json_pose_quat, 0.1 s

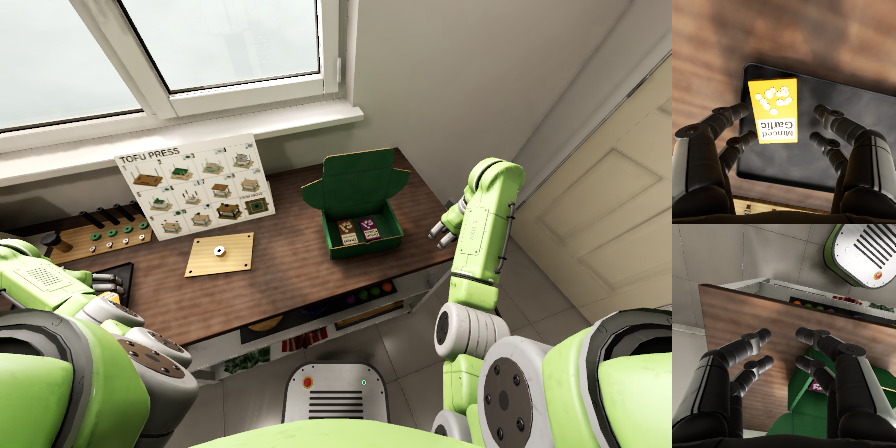R 477 -320 139, 9 2 -100, -52 85 -3, 27, tips 18 -21 147, 18 21 147, -18 21 146, -18 -21 147. L 332 694 27, 1 -2 -100, -53 85 -2, 72, tips 19 41 146, 18 -47 146, -18 -41 146, -18 40 146. Base. Head 0 54. Camera 105 -1 723, 59 0 -81, 0 -100 0
{"right": {"position": [0.477, -0.320, 0.139], "rotation": [0.045, -0.272, 0.961, -0.002], "gripper": 0.027, "thumb": [0.018, -0.021, 0.147], "index": [0.018, 0.021, 0.147], "middle": [-0.018, 0.021, 0.146], "ring": [-0.018, -0.021, 0.147]}, "left": {"position": [0.332, 0.694, 0.027], "rotation": [0.001, -0.275, 0.961, -0.009], "gripper": 0.072, "thumb": [0.019, 0.041, 0.146], "index": [0.018, -0.047, 0.146], "middle": [-0.018, -0.041, 0.146], "ring": [-0.018, 0.040, 0.146]}, "base": [0.000, 0.000, 0.000], "head": [-0.001, 0.943]}

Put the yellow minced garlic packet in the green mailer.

{"right": {"position": [0.478, -0.320, 0.140], "index": [0.018, 0.021, 0.146], "ring": [-0.018, -0.021, 0.146]}, "left": {"position": [0.331, 0.695, 0.021], "rotation": [0.000, -0.275, 0.962, 0.000], "gripper": 0.053, "thumb": [0.019, 0.030, 0.146], "index": [0.018, -0.035, 0.147], "middle": [-0.018, -0.030, 0.146], "ring": [-0.018, 0.030, 0.146]}}
